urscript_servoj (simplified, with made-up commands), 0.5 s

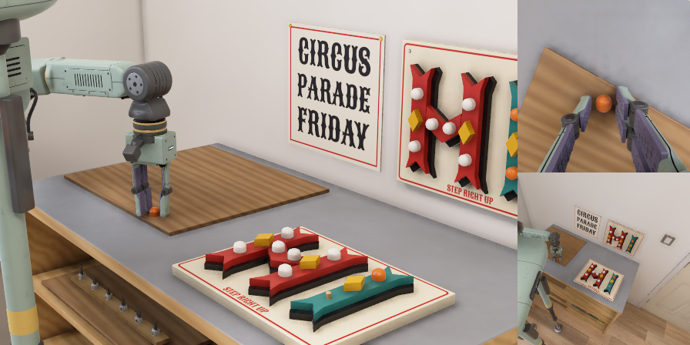R joints -44 95 79 141 79 93 79, 491 -136 29, 0 0 -100, -5 100 0, 32. Torso joints 616. Base. Camera -750 -963 556, 86 42 -30, 43 -90 -1
servoj([-0.7665, 1.6520, 1.3858, 2.4693, 1.3762, 1.6245, 1.3722])
rq_move(186)
set_torso([0.616])
set_base([0.000, 0.000, 0.0000])

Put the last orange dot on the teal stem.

rq_move(236)
